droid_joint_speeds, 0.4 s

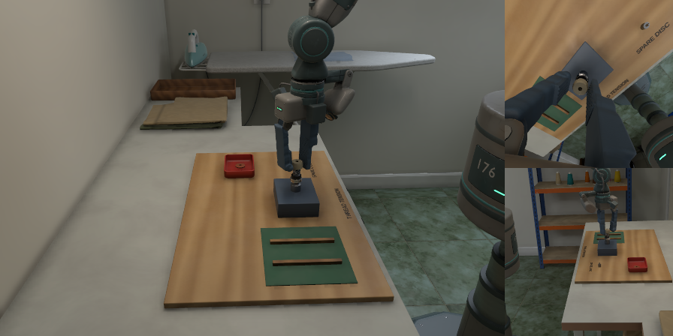R joints 13 42 105 0 32 -114, 558 -119 110, 1 0 -100, -98 -19 -1, 31. Torso joints 253. Camera 874 569 472, -26 -86 -45, -96 29 -1

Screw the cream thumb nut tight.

[0.01, 0.01, -0.02, -0.03, 0.00, -1.01, 1.00, 0.000]
